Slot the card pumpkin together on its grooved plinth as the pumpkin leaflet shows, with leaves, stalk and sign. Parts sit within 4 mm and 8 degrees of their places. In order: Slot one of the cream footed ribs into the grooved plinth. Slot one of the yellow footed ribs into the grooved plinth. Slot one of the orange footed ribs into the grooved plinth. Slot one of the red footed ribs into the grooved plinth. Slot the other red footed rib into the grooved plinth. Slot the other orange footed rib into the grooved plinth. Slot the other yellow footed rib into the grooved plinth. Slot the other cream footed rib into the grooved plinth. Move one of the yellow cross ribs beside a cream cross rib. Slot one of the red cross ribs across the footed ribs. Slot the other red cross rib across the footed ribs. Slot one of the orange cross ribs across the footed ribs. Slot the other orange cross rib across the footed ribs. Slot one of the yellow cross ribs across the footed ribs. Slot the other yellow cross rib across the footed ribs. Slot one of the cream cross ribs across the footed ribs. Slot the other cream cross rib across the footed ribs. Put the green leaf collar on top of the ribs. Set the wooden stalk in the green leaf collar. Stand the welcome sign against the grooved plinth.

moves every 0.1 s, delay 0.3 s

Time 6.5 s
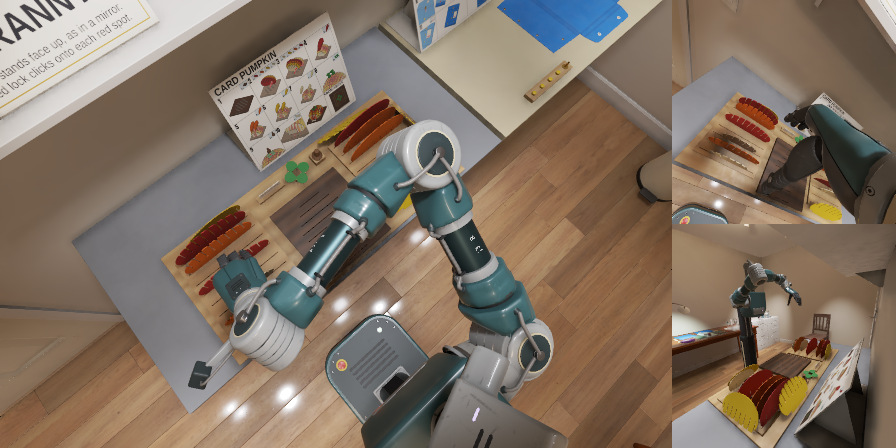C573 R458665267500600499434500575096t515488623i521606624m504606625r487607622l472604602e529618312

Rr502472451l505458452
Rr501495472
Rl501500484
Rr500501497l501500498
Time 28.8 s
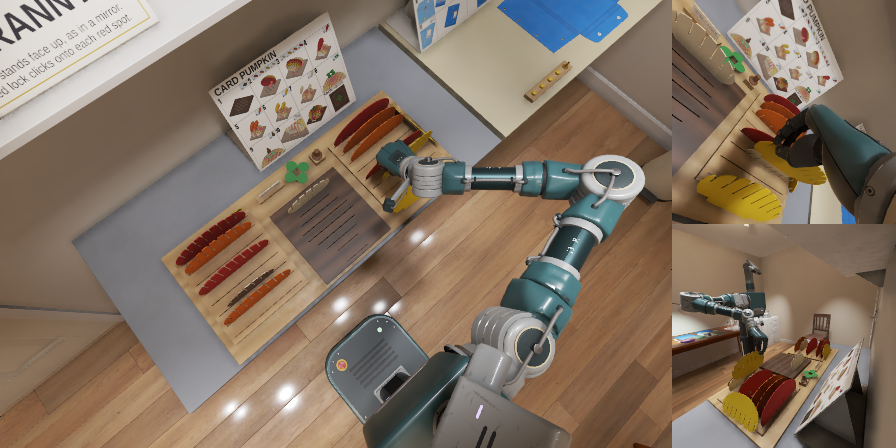C573 R537723359517596524431494572000t514542624i524553625m506554625r490542556l478541551e624652314

R500502501500502498500
R500506504499504497500
R499513505498503497500
R498520504498502497500
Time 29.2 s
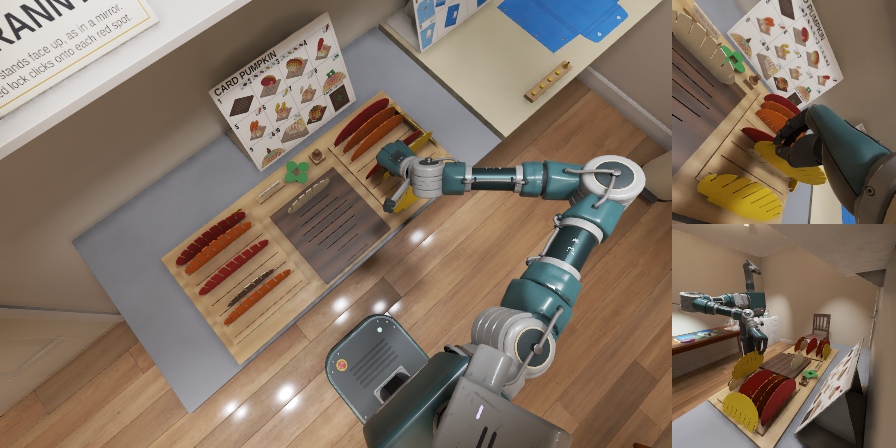C573 R537723359517596524432494573000t514542624i524553625m506554625r490542556l478541551e624652314

R497527503498501497500
R496529503498500498500
R496529503498500498500
R497526503497500497500
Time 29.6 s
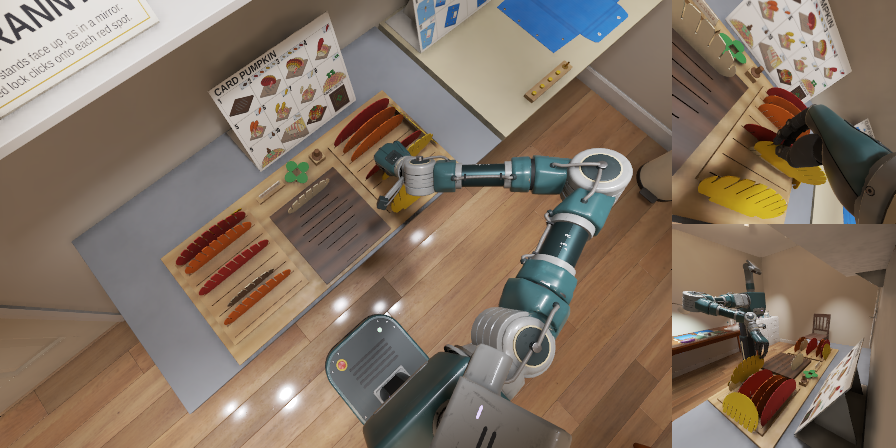C573 R537730361522595520434499576000t514542624i524553625m506554625r490542556l478541551e620652317

R496521502497500497500e485507507
R496514502497500497500e488506506
R498507501498500498500
hold
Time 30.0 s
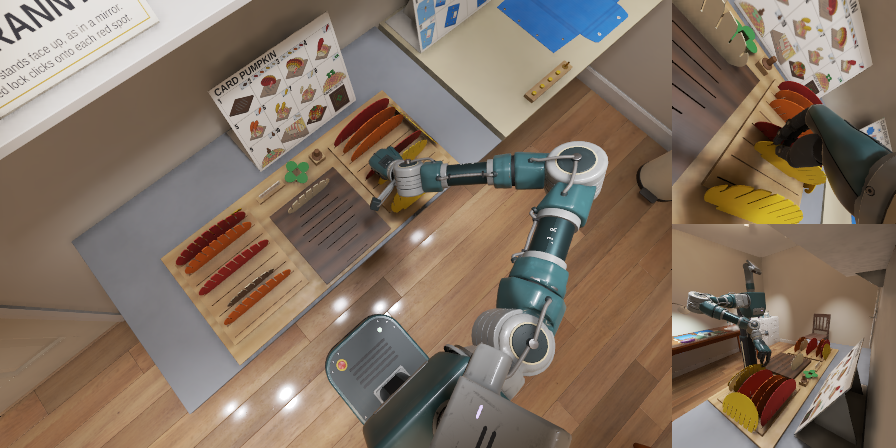C573 R535741363526595516435505575000t514542624i524553625m506554625r490542556l478541551e613654322

hold
hold
Rt503514495i498492497m500493497r500501500
Rt501505498i499497499m500497499
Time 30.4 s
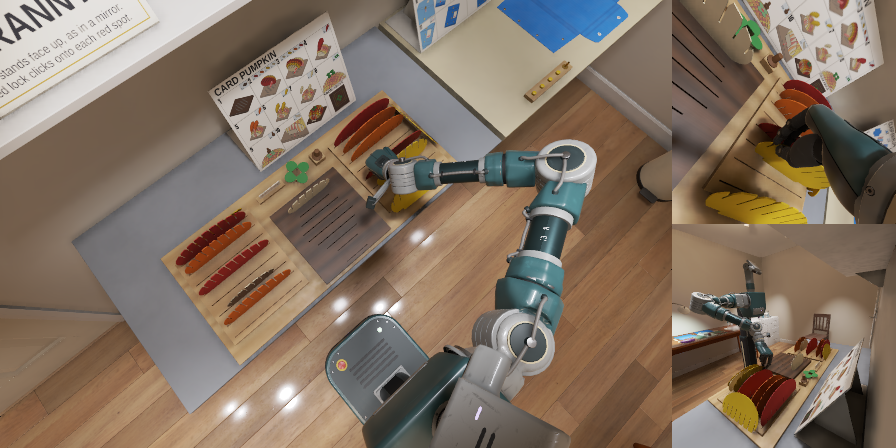C573 R534744364528595514435508575000t514542624i524554625m506554625r490542556l478541551e609655324

Rt500499500i500501500m500501500r500499500
Rt500499500i500501500r500499500
Rt500499500i500502500m500502500
R500499498t500498500i500503500m500502500
Rt500493500i500506500m500506500r500500501l500499501
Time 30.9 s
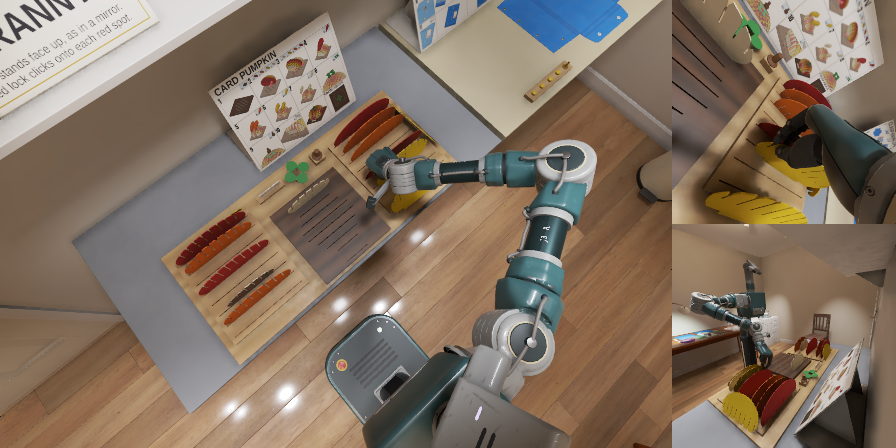C573 R534744364528595514435508575000t514541624i524555625m506555625r490542556l478541551e609655324

Rt501492500m500507500r500498503l501497503
Rm500505500r500499506l501498505
Ri499502500m500501500r500499504
Rr500500503
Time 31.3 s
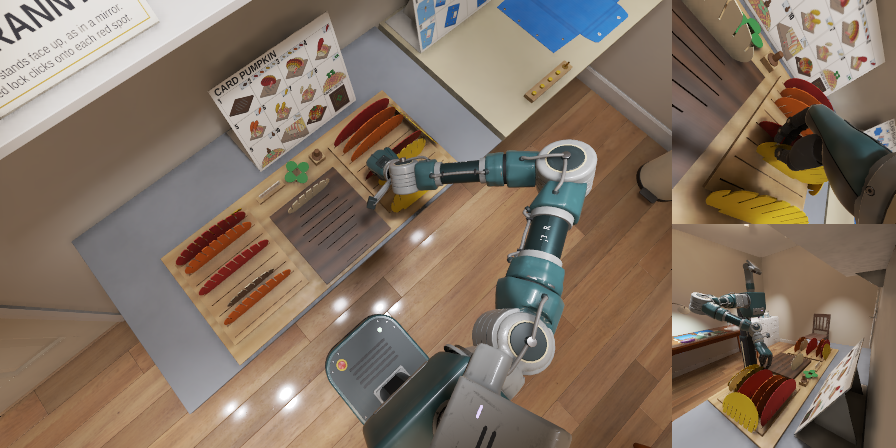C573 R535744364528595514435508575008t514536624i524559625m506559625r490542557l478541551e609655324

Rr500500502l500500504
R499499498r500500502
R495494496r500500502
R490487493r500500502
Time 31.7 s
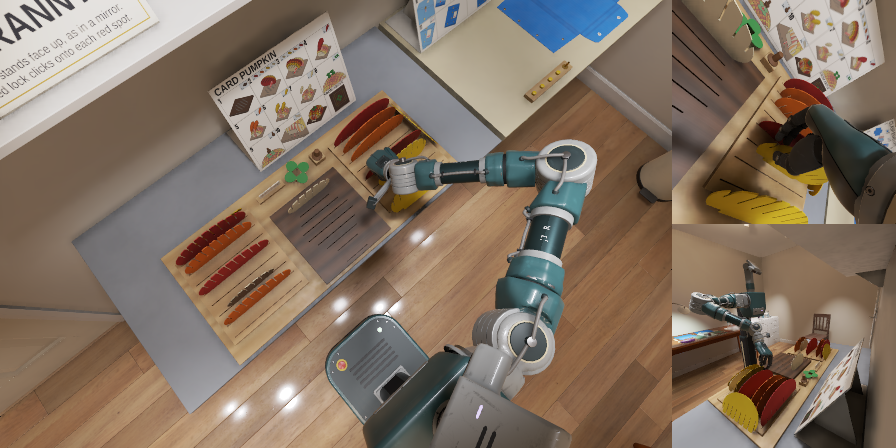C573 R535744364528595514435508575015t515532624i524562625m506562625r490540562l479539556e609655324

R489477492498500502500r500500502
R491469494496501505500r500500502
R496464497493501508500
R500464499493501509500
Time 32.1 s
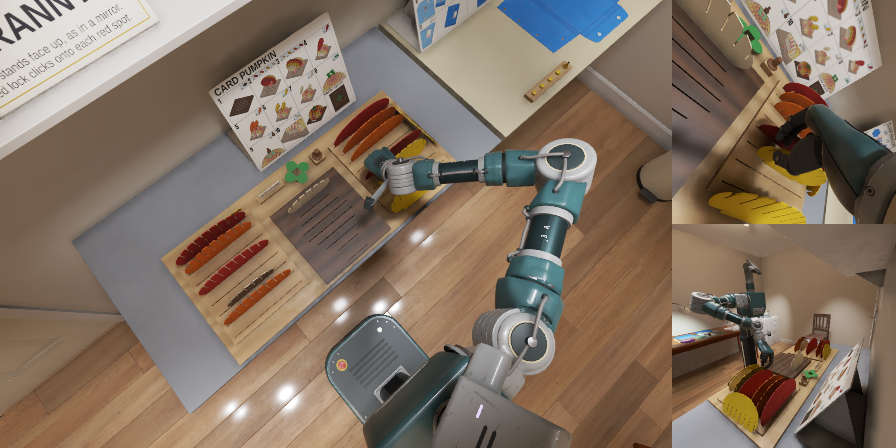C573 R532741362527595514435508575015t515532624i523562625m506562625r490540564l478539559e609654324

R501476499495501506500
hold
hold
hold
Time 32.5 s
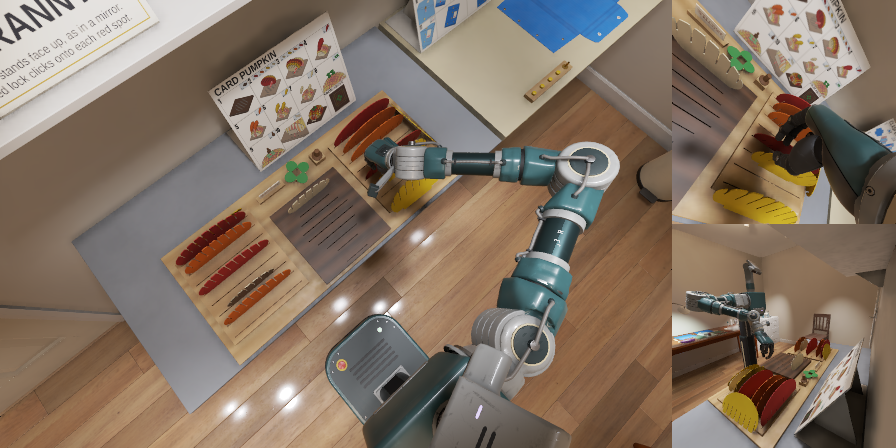C573 R531727361517598505435508576015t515532624i523562625m506562625r490540566l478539559e615652321

hold
hold
R501499498
hold
hold
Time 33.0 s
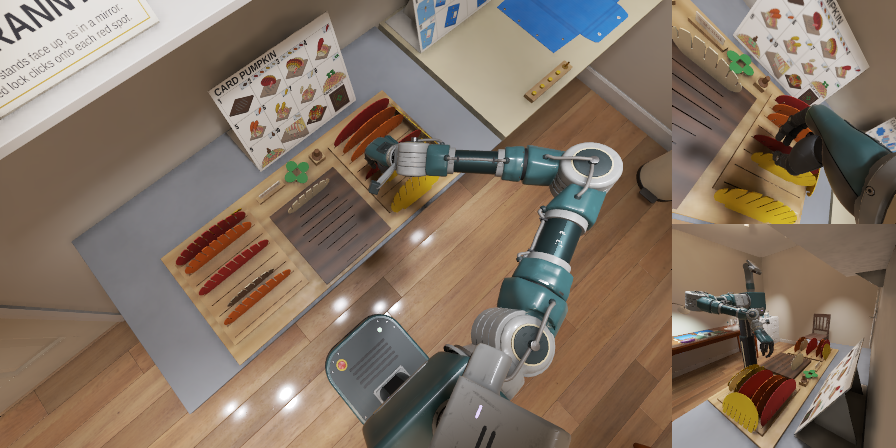C573 R530726361517598504435508576015t515532624i523562625m506562625r490540566l478539559e616651320

hold
R506497504500500502500t500499500i500501500m500501500
R512495510500499504500
R520492518500499506500
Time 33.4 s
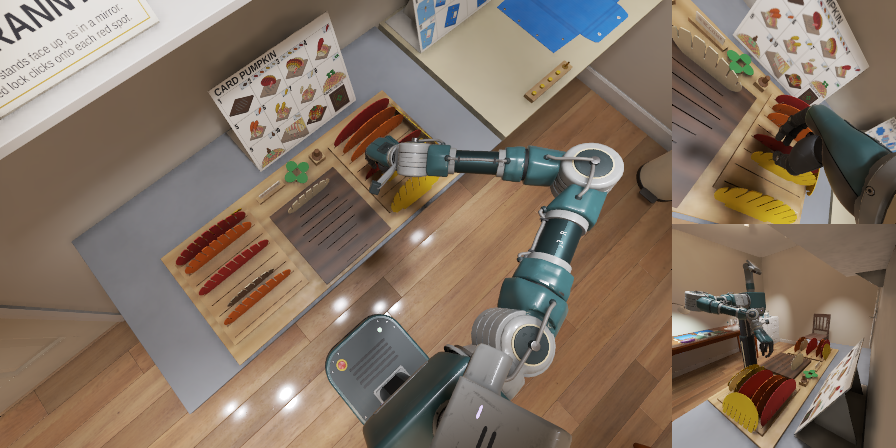C573 R530726361517598504435508576015t515532624i523562625m506562625r490540566l478539559e616651320

R526492523501499508500
R531494527501499510500
R532499528501499510500
R527503525501499509500
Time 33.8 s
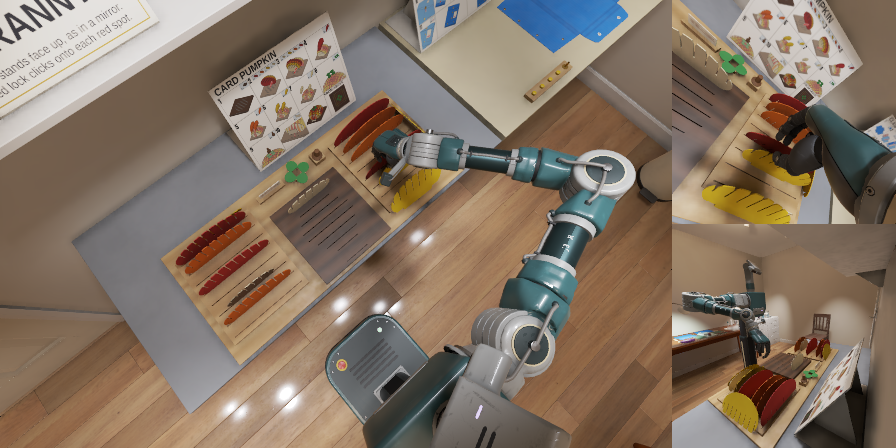C573 R536724367511599504434504575017t515531624i523563625m506563625r490540566l478539559e621652317

R520507519500499507500
R511510511
R504511503
R500508499501500500500
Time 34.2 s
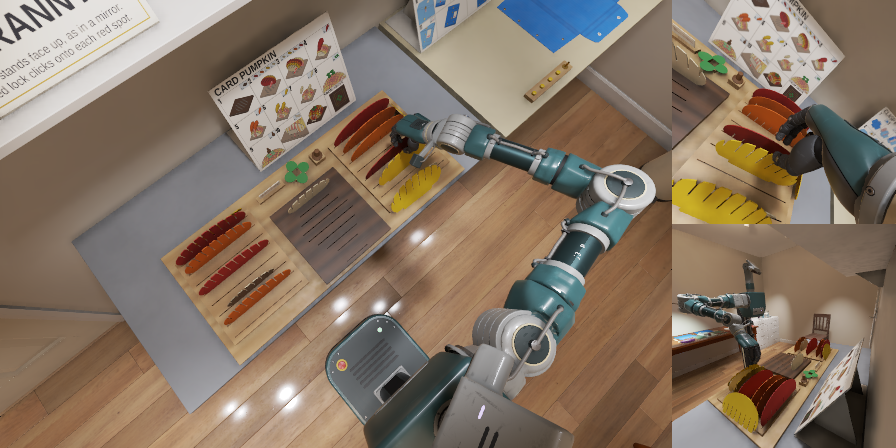C573 R547724378497600505433495574017t515531624i523563625m506563625r490540566l478539559e629654310

hold
hold
hold
hold
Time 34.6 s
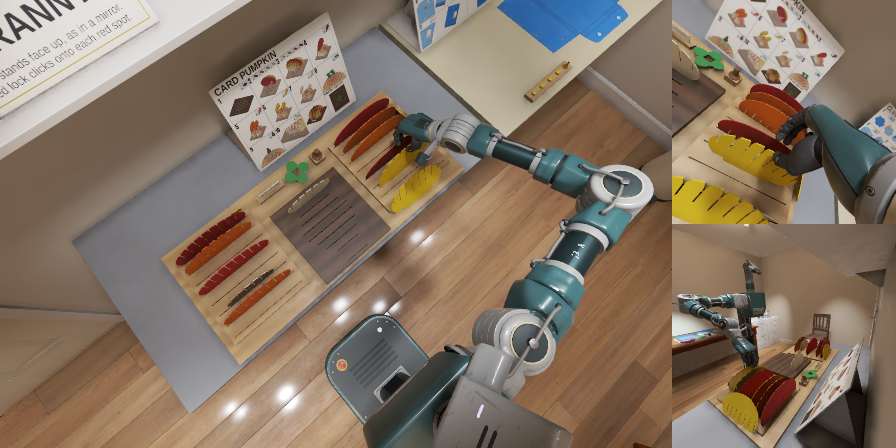C573 R549729380495600505432493573017t515531624i523563625m506563625r490540566l478539559e629654310

hold
hold
R499498498
R498498498
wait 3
R500508498
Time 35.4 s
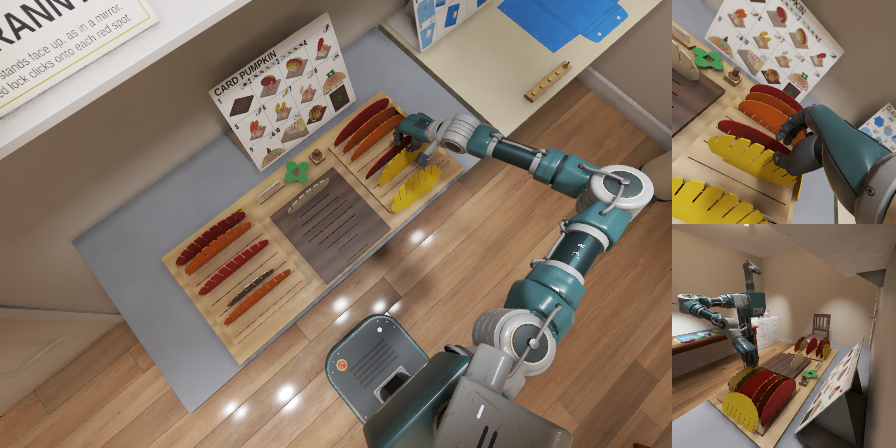C573 R549728380495600505433493574017t515531624i523563625m506563625r490540566l478539559e629654310

R501516498
R502521497
R503519495500501500500
R506511491
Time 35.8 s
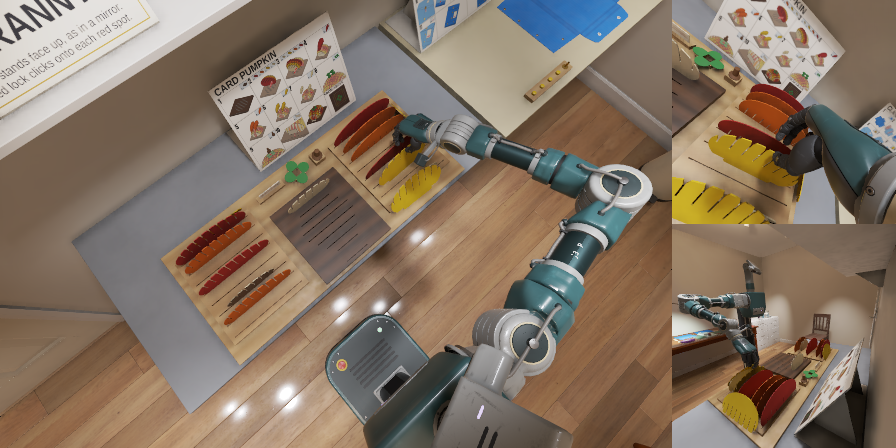C573 R549730380495600505433493573017t515531624i523563625m506563625r490540566l478539559e629654311

R507503489
R506498491
R502499495
hold
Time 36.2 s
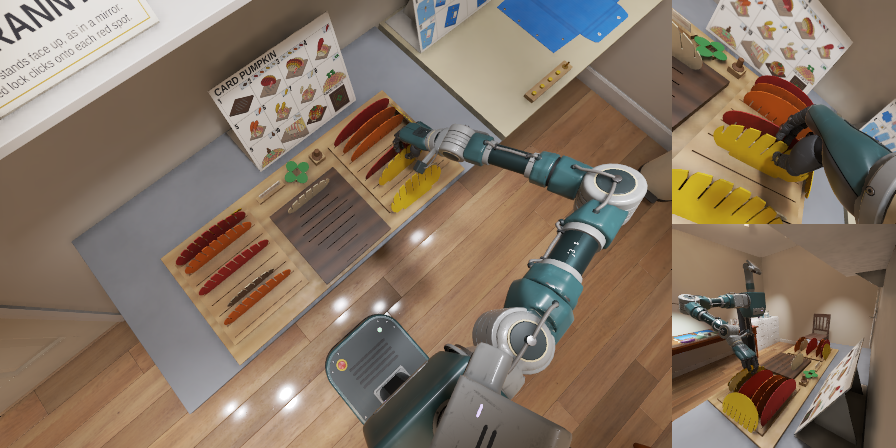C573 R551737378495600505433493574017t515531624i523563625m506563625r490540566l478539559e628655311

hold
hold
hold
R501499498
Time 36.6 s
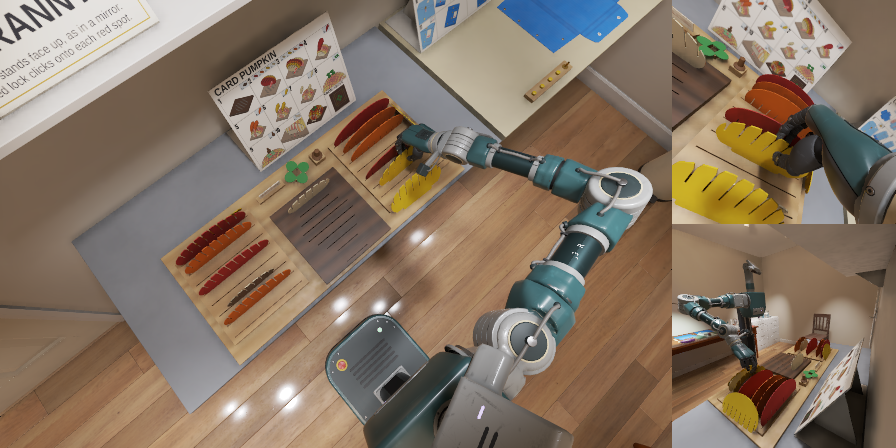C573 R552737377495600505433493574017t515531624i523563625m506563625r490540566l478539559e630655310

hold
R500500498
hold
hold
Rt500503500i500497500m500498500
